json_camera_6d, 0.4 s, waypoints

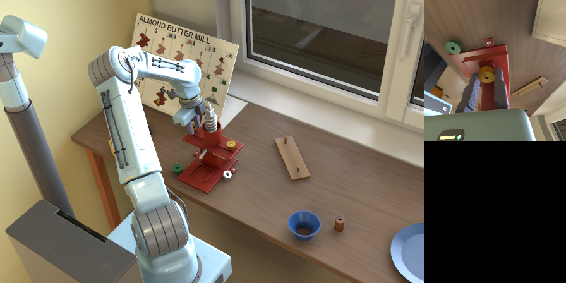R -51 -54 1774, 17 76 63, 53 -61 59, 27. Camera 1295, -7 -73 -68
{"arm": {"position": [-0.051, -0.054, 1.774], "rotation": [-0.827, -0.236, 0.510, 0.535, -0.608, 0.587], "gripper": 0.027}}

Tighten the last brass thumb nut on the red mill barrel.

{"arm": {"position": [-0.045, -0.047, 1.766], "rotation": [-0.064, -0.589, 0.806, 0.995, -0.104, 0.002], "gripper": 0.000}}
